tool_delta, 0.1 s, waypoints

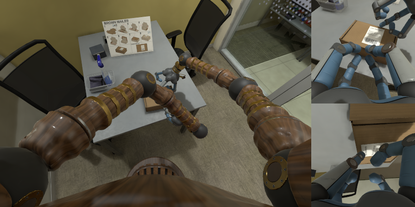R 44 898 628, -51 85 -15, -44 -41 -80, 20, tips 0 -6 182, 34 0 132, 0 34 132, -34 0 133. L 84 863 430, -54 44 72, 38 -63 67, 21, tips 0 20 178, 21 0 179, 0 -20 179, -21 0 179. Base. Head 0 62. Camera 1005, 0 88 47, 100 0 0

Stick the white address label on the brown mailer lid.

R499506492499500499499t500501499i500500500m500500500r499499500 L501500499501501499499t500499500i500500500m501499500r499500499 B500500500 E501500
